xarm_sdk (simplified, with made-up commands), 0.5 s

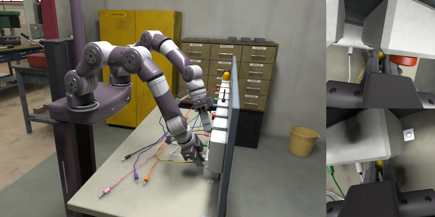R 571 -180 54, 39 37 -84, 0 -92 -40, 13. L 588 -166 203, 38 -29 -88, -1 -95 31, 13. Base. Camera 635 -1025 591, -24 91 -35, 96 27 2
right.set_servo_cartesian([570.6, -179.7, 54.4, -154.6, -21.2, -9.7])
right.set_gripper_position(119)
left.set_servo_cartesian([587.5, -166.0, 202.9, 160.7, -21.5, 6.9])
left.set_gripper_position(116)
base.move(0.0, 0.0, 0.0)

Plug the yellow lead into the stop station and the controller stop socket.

right.set_servo_cartesian([571.0, -179.8, 53.4, -154.5, -21.1, -9.7])
right.set_gripper_position(209)
left.set_servo_cartesian([590.2, -165.3, 202.6, 160.0, -22.6, 7.1])
left.set_gripper_position(0)
base.move(0.6, 0.0, 0.0)
